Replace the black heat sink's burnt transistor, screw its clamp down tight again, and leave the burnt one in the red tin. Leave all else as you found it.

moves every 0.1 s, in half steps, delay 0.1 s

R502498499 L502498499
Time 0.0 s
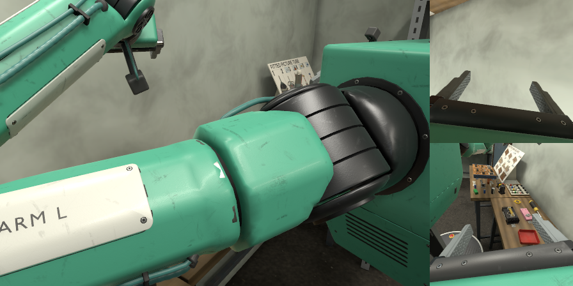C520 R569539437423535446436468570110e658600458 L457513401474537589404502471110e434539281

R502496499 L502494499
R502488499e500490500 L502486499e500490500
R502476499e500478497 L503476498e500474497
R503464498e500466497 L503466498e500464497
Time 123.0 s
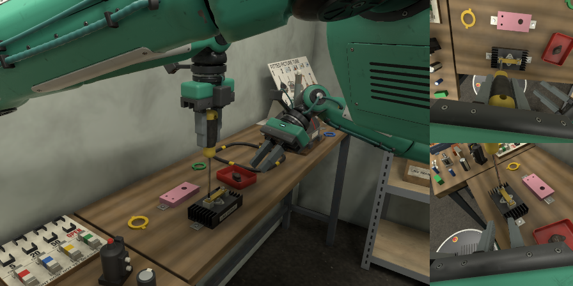C520 R524580420435564460448500585024e647575426 L498558404500600500573500568031e431512341

L502508499500610500500
L502508499498610501500e495480506
L502508499498612501500e495478506
L502508499500612500500e497484502
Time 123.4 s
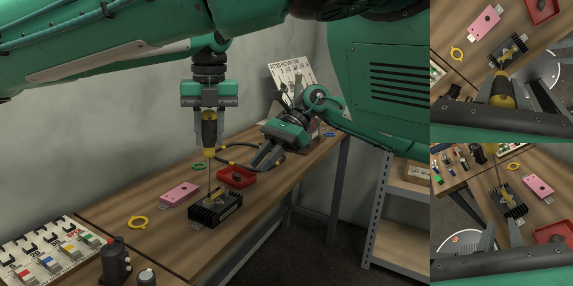C520 R524580420435564460448500585024e647575426 L498558404500600500600500495031e430508342

L500508497500612500500e497484502
L500508497500612500500
L500508497500612500500
L502508499500612500500
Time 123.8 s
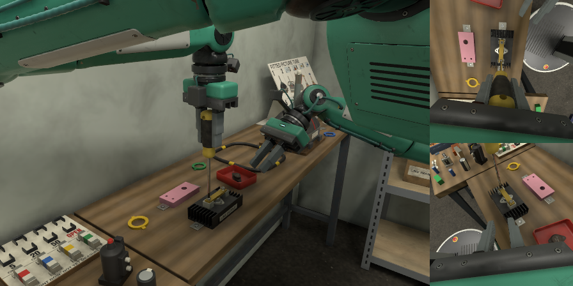C520 R524580420435564460448500585024e647575426 L498558404500600499565499424031e429504342

L502508499500612500500
L499508498500612500500
L499508498500612500500
L500508497500612500500e497482502
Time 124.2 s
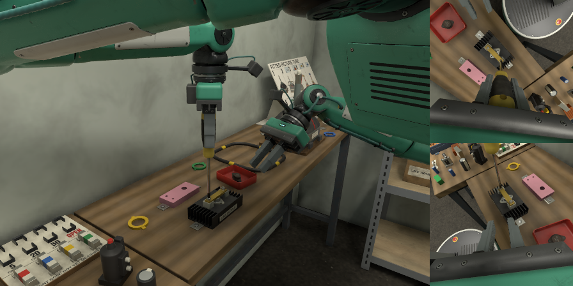C520 R524580420435564460448500585024e647575426 L498558404500600499490499401031e429501343

L499508498500612500500e497480502
L499508498500612500500e500486503
L499508498500612500500e498488501
L499508498500612500500e498488501
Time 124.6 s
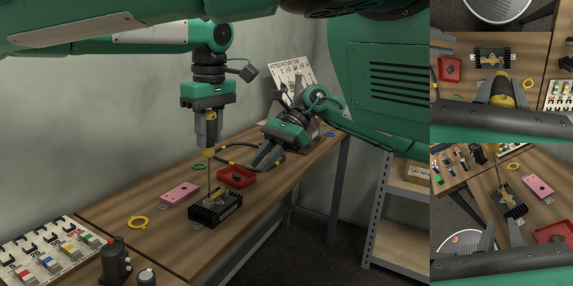C520 R524580420435564460448500585024e647575426 L498558404500600499421500439031e428497343

L499508498500612500500e498488501
L500506500500602500500e500490503
L500498500500552500500
L500490500500492500500
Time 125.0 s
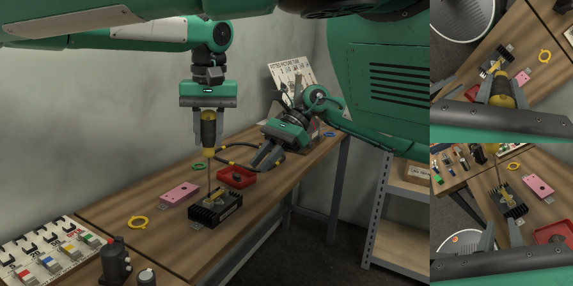C520 R524580420435564460448500585024e647575426 L498558403500600500401500513031e428494344

L502488499501440502500
L503492498502406503500
L506498498503392500500e502512499
L504498499503388500500
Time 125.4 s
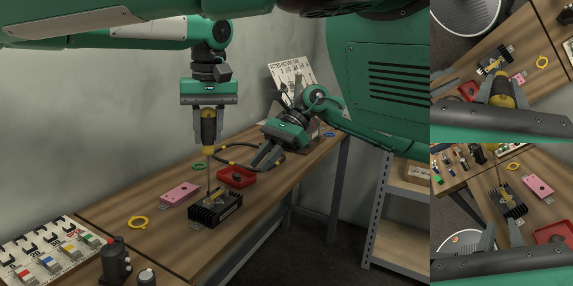C520 R524580420435564460448500585024e647575426 L498557404500600500402500478031e428495343

L503498500501388502500
L503498500501388502500
L503500500501388502500e500512500
L503500500501388502500
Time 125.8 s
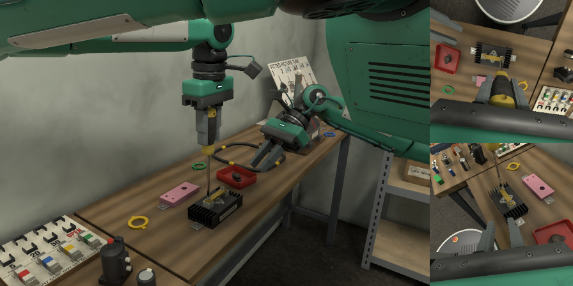C520 R524580420435564460448500585024e647575426 L498557404500600500450500413031e428498343

L503498500503388500500
L503498500503388500500
L502498499500388500500e502512499
L502498499500388500500
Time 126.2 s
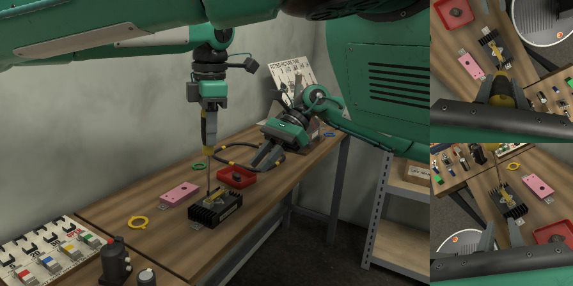C520 R524580420435564460448500585024e647575426 L498557404500600500530500405031e429502343

L503498500503388500500
L503498500503388500500
L500498500501388502500e503516498
L500500500501388502500
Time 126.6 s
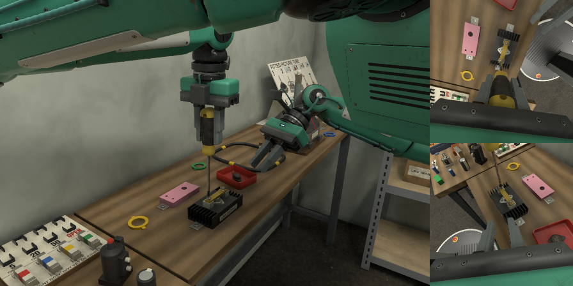C520 R524580420435564460448500585024e647575426 L498557404500600500591500458031e429505342

L502500499501388502500
L500498497501388502500e502514496
L500498497503388500500
L502498499503388500500
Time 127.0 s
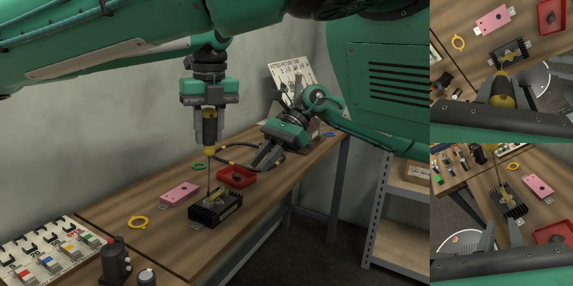C520 R524580420435564460448500585024e647575426 L498557404499600500592501539031e430508342

L502498499503388500500e503514498
L500500497501392502500
L500506497500418500500
L502514499500448500500
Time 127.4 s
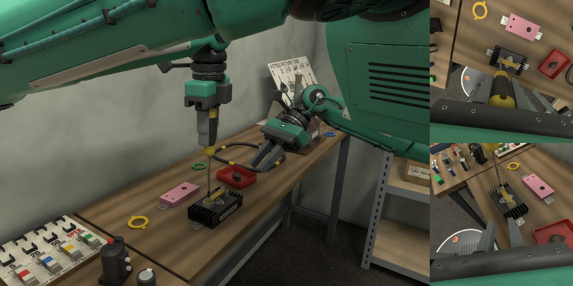C520 R524580420435564460448500585024e647575426 L497557404500600500534500594031e431512341

L502512499501474502500
hold
L502508499500500500500
hold
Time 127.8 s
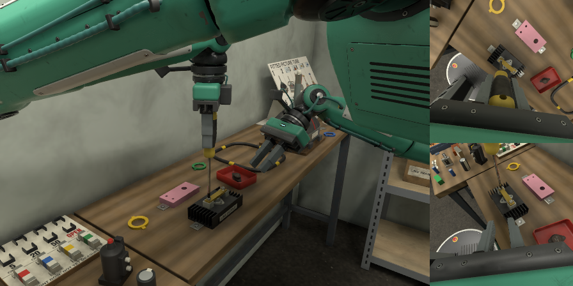C520 R524580420435564460448500585024e647575426 L498558404499600500510500600031e432514340

L502508499500508500500
L502508499500546500500
L502508499499586498500
L500508500499608498500
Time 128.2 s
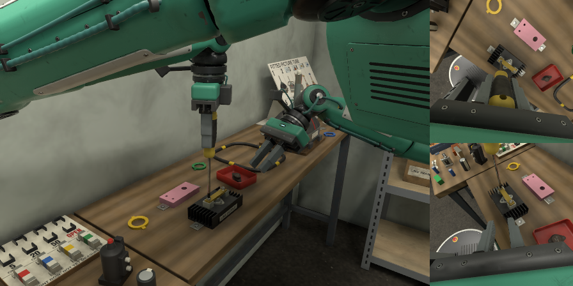C520 R524580420435564460448500585024e647575426 L498558404500600500523500597031e431513341

L502508499499612498500e495480504
L502508499500610500500e495478504
L502508499500612500500
L502508499498612501500
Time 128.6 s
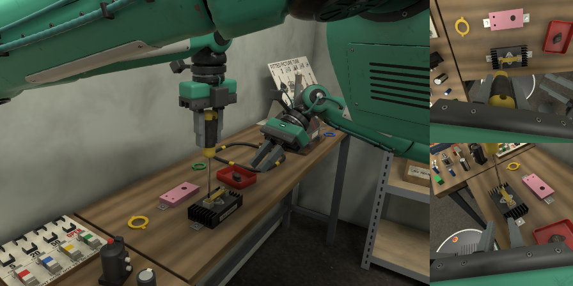C520 R524580420435564460448500585024e647575426 L498558404500600500585500553031e430509341

L502508499498612501500
L502508499498612501500
L502508499500612500500
L502508499500610500500e496480505
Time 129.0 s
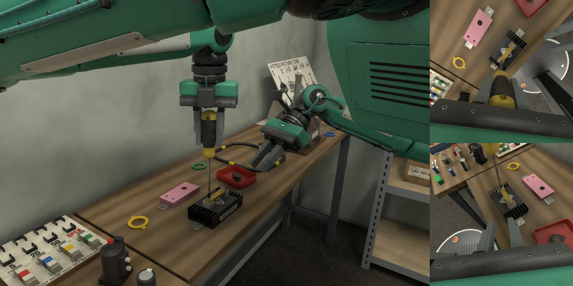C520 R524580420435564460448500585024e647575426 L498558404500600500597500474031e430506342

L502508499500610500500
L502508499500612500500
L500508497500612500500
L500508497500612500500
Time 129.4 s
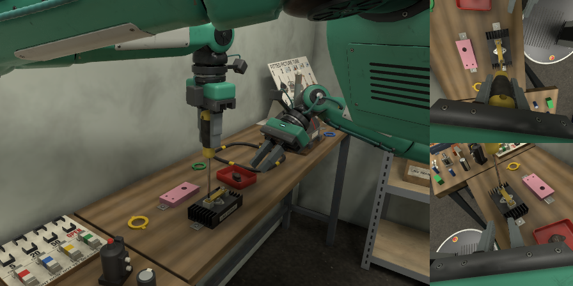C520 R524580420435564460448500585024e647575426 L498558404500600499548499412031e429502343

L500508497500612500500
L499508498500612500500
L499508498500612500500e497480502
L499508498500612500500
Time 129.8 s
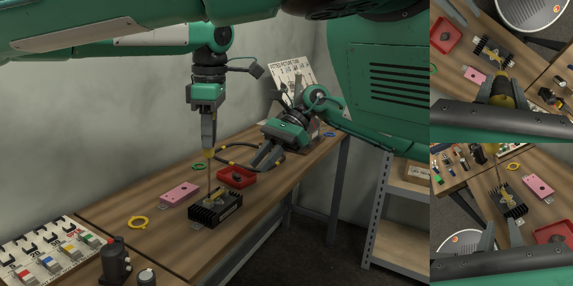C520 R524580420435564460448500585024e647575426 L498558404500600499470500405031e428499343

L499508498501612502500
L499508498501612502500
L499508498500612500500
L497508500500612500500
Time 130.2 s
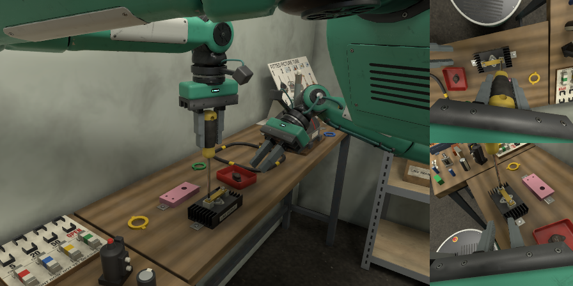C520 R524580420435564460448500585024e647575426 L498558403500600499410500456031e428495344

L498506501500602500500
L500498500501552502500
L502490499501492502500e500490503
L502488499501438502500e501498502
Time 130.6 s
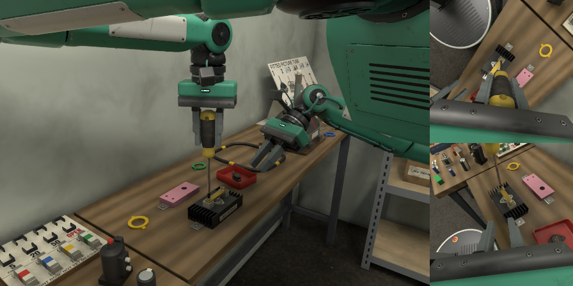C520 R524580420435564460448500585024e647575426 L498558404500600499402501518031e428493344

L503492498502406503500e501506502
L504498499501392502500e501510502
L503498500501388502500
L503498500501388502500
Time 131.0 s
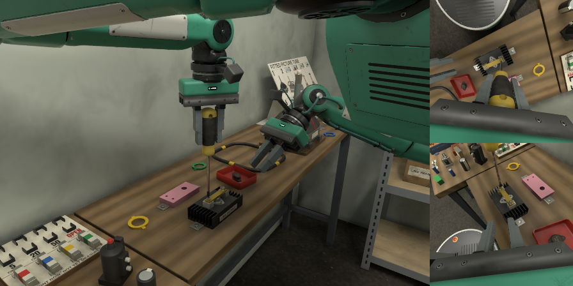C520 R524580420435564460448500585024e647575426 L498557404500600500409500459031e428493344

L504500499503388500500
L504498499503388500500
L503498500501388502500e501512502
L503498500501388502500
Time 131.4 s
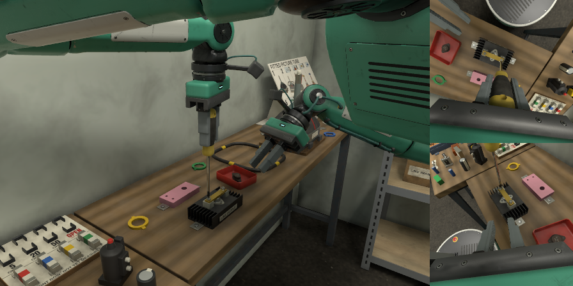C520 R524580420435564460448500585024e647575426 L498557404500600500469500405031e428497343

L503498500501388502500
L503498500503388500500
L500500500503388500500e502514496
L500500500502388499500
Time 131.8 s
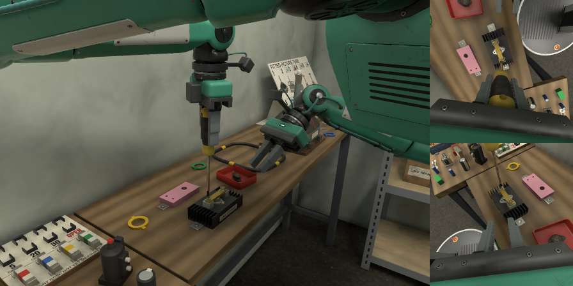C520 R524580420435564460448500585024e647575426 L498557404499600500550500413031e429501343

L500498500500388500500
L502498499501388502500e503512500
L502498499501388502500
L502498499503388500500
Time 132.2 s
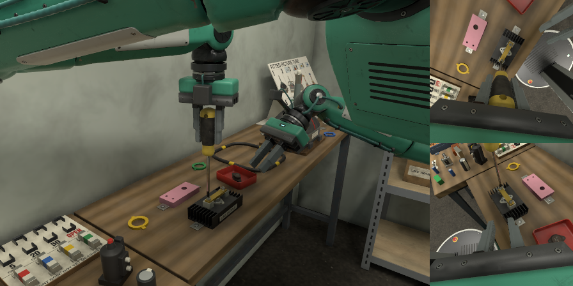C520 R524580420435564460448500585024e647575426 L498557404500600500598500478031e429503343

L502498499503388500500
L502498499501388502500e502514499
L500498497500388500500
L499498498503388500500
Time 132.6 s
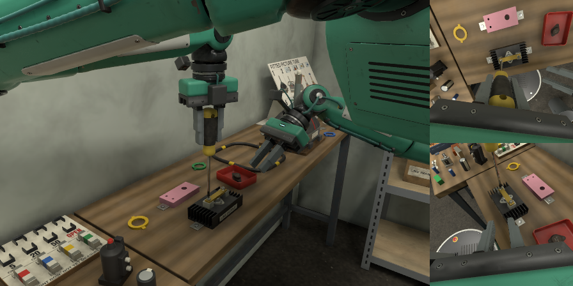C520 R524580420435564460448500585024e647575426 L498557404500600500582500558031e430507342

L500500497503392500500
L503508498501418502500
L503514498500448500500e504510499
L502510499500476500500
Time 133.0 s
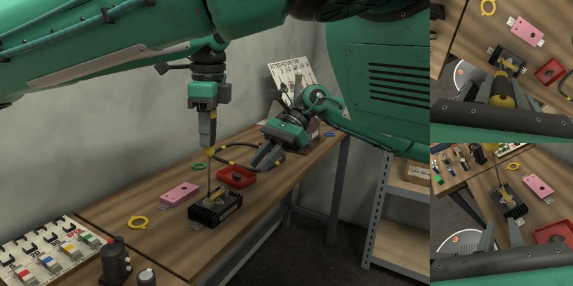C520 R524580420435564460448500585024e647575426 L497558404500600500521500598031e431511341

L502508499500492500500
hold
hold
L500508500500546500500
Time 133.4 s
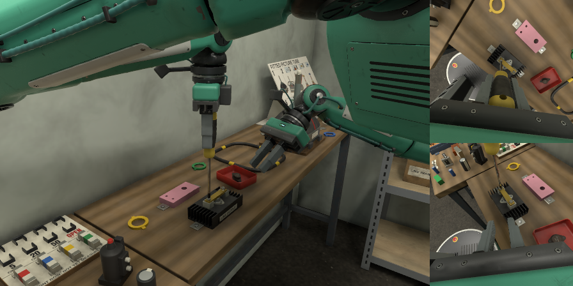C520 R524580420435564460448500585024e647575426 L498558404500600500510500600031e431511341

L502508499500592500500
L502508499500610500500
L500508500499610498500
L500508500497610500500e495478506
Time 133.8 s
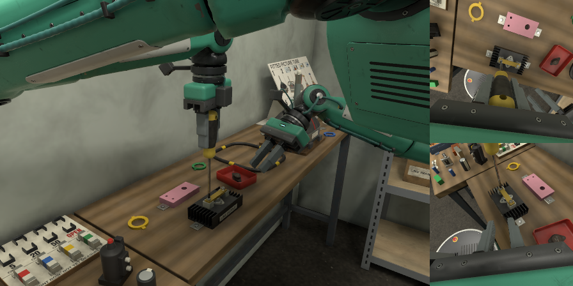C520 R524580420435564460448500585024e647575426 L498558404500600500558500582031e430509341

L502508499498612501500
L502508499500612500500
L502508499500612500500
L502508499500612500500
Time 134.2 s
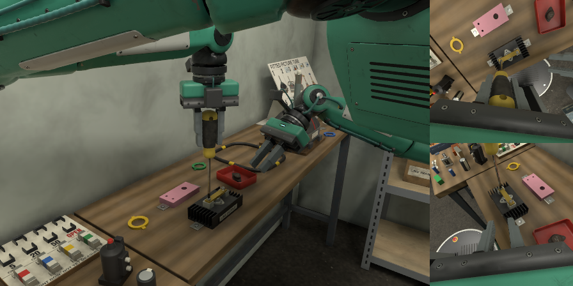C520 R524580420435564460448500585024e647575426 L498558404500600500599500515031e429505342

L502508499498612501500
L502508499498612501500e498484507
L502508499500612500500e498484504
L500508497500610500500e497484502
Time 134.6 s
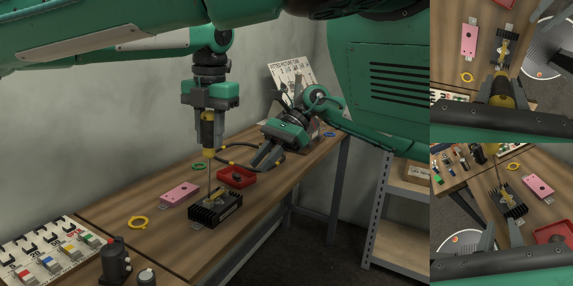C520 R524580420435564460448500585024e647575426 L498558404500600499579499438031e429502343

L500506497500612500500e497484502
L499506498500612500500
L499506498500612500500
L499506498500612500500
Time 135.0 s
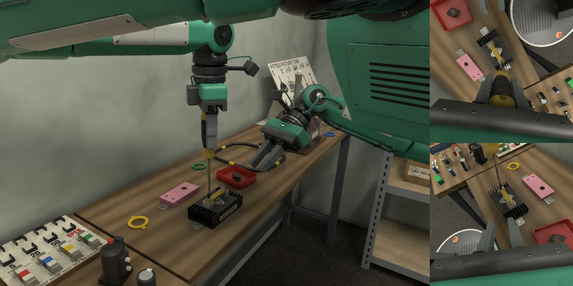C520 R524580420435564460448500585024e647575426 L498558404500600499510499400031e428498344

L499506498501612502500
L499506498501612502500e500486503
L499506498500612500500
L499506498500612500500
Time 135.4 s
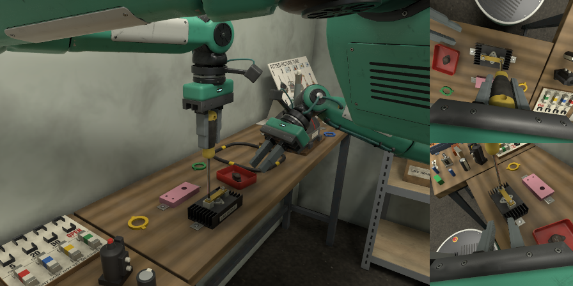C520 R524580420435564460448500585024e647575426 L498558404500600499435500424031e428495344

L499506498500610500500e498482504
L497506500500612500500
L498506501500602500500
L500498500501552502500
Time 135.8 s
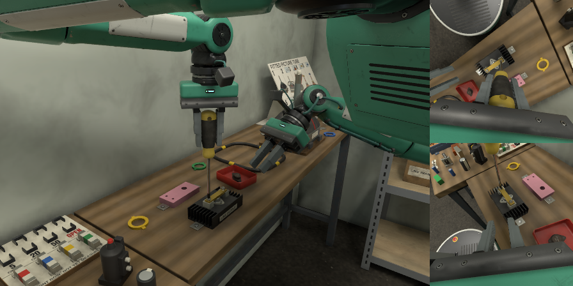C520 R524580420435564460448500585024e647575426 L498558403500600499400500495031e428491345

L502490499501492502500
L502488499501440502500
L502492499502406503500
L504498499501390502500e499510498
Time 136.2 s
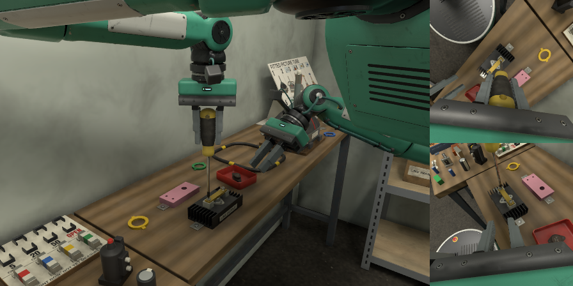C520 R524580420435564460448500585024e647575426 L498557404500600499400500498031e428491344

L504498499503388500500
L504498499501388502500
L503498500501388502500
L503498500501388502500e499512498
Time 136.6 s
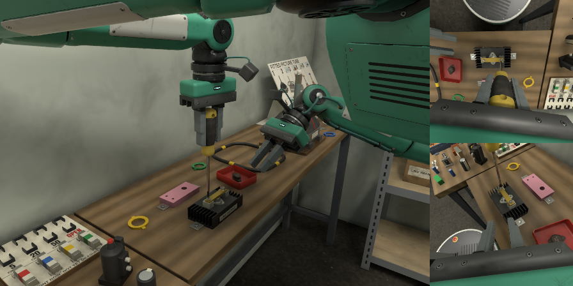C520 R524580420435564460448500585024e647575426 L498557404500600500434500425031e428494344

L503498500503388500500
L503498500503388500500
L502500499501388502500e503516500
L501498502501388502500
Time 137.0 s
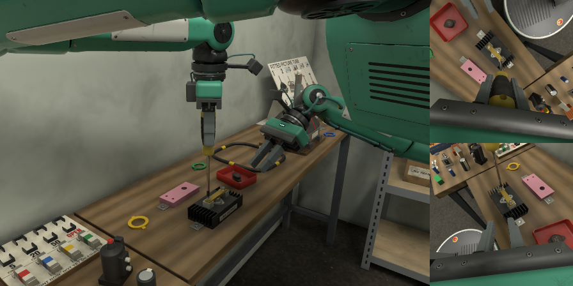C520 R524580420435564460448500585024e647575426 L498557404500600500511500401031e428497344

L503500500502390499500
L502498499502390499500e501512494
L502498499501388502500
L500498500501388502500
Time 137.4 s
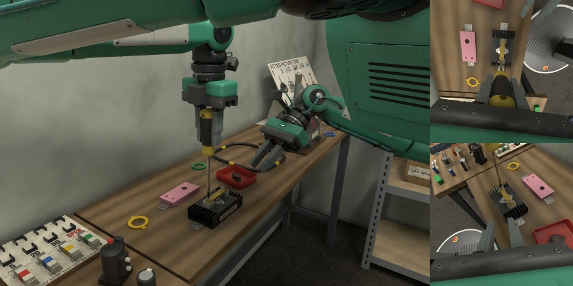C520 R524580420435564460448500585024e647575426 L498557404500600500580500440031e429500343

L500498500501388502500e504516499
L502498499501388502500
L502498499503388500500e502512496
L500500497503388500500
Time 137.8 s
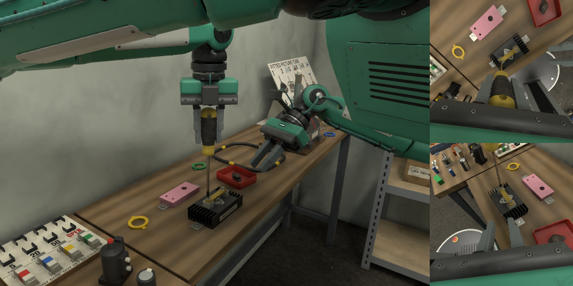C520 R524580420435564460448500585024e647575426 L498557404500600499598501519031e429503343

L500498497503388500500
L502498499501388502500
L502500499501394502500e502512499
L502508499501418502500
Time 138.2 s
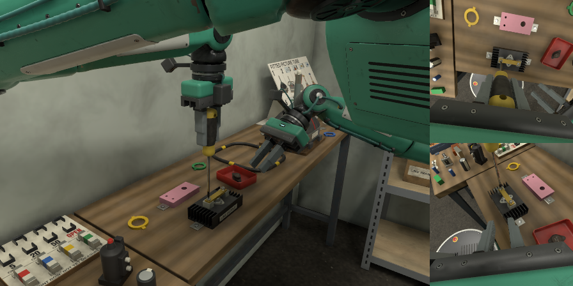C520 R524580420435564460448500585024e647575426 L497557404500600500552500586031e430507342

L500514497502446499500
L502510499502474499500
hold
hold
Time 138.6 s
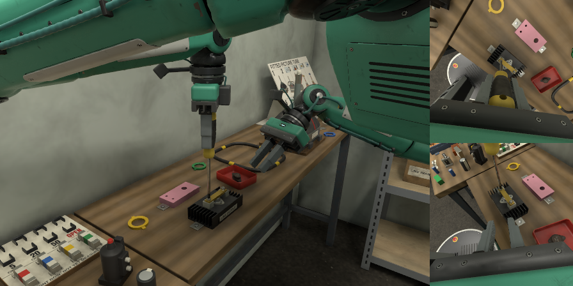C520 R524580420435564460448500585024e647575426 L497558404500600500510500599031e430509341

hold
L502508499500546500500
L502508499500592500500
L502508499500612500500
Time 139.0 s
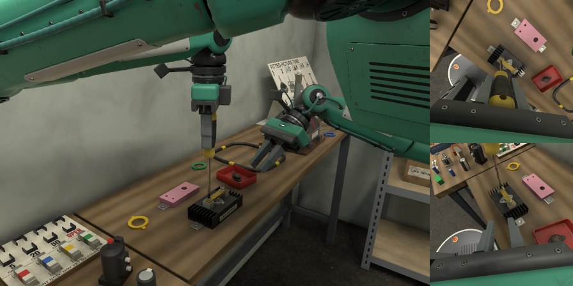C520 R524580420435564460448500585024e647575426 L498558404500600500522500598031e430509341

L503508500500614500500e496482505
L503508500498614501500e496480508
L503508500498614501500e498486507
L502508499499614498500e498484504
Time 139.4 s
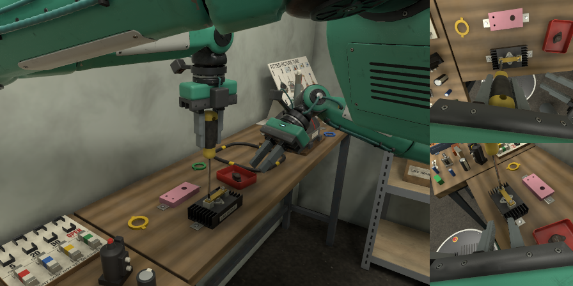C520 R524580420435564460448500585024e647575426 L498558404500600500586500551031e429505342

L502508499499614498500
L502508499500614500500
L502506499500614500500
L502506499500614500500
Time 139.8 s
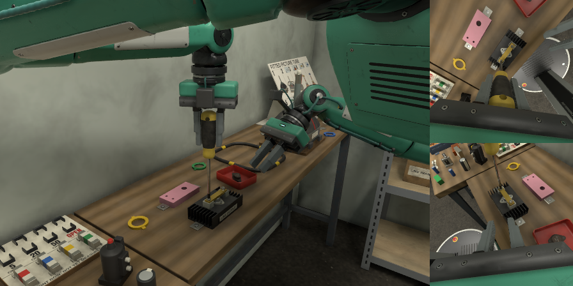C520 R524580420435564460448500585024e647575426 L498559404500600500596500471031e429501343

L500506497500614500500
L500506497500614500500e497480502
L500506497500614500500
L500506497500614503500
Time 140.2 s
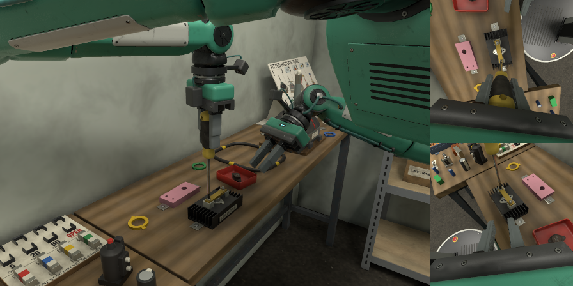C520 R524580420435564460448500585024e647575426 L498559404501600500544499410031e428498343

L500506497501614502500
L499506498500614500500
L499506498500614500500e501486504
L499506498500614500500
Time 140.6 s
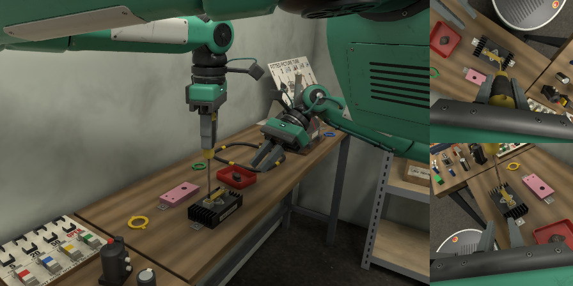C520 R524580420435564460448500585024e647575426 L498559404501600500464500407031e428495344

L499506498501614502500
L499506498501614502500
L498506501500604500500e499482506
L498498501500554500500
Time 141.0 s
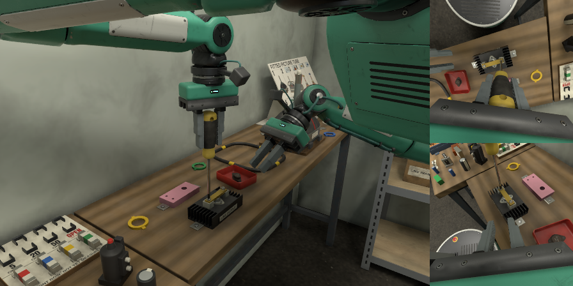C520 R524580420435564460448500585024e647575426 L498559403500600500407500464031e428492344

L500490500501494502500
L502488499502438503500
L504492499502404503500
L506498498501392502500
